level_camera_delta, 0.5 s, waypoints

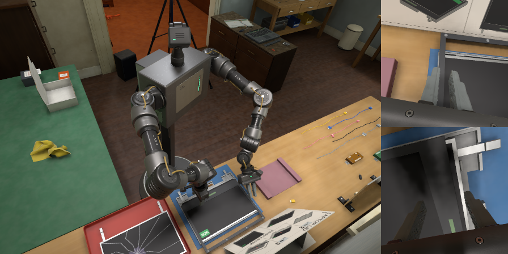R 89 1157 582, 0 100 -1, -49 1 87, 61. L 375 1141 600, 25 73 -64, -93 0 -36, 16. Base. Camera 1210, 3 73 68, 100 -4 0

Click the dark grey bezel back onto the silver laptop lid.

R501500500500500500501 L501500498499501500492 B500500501
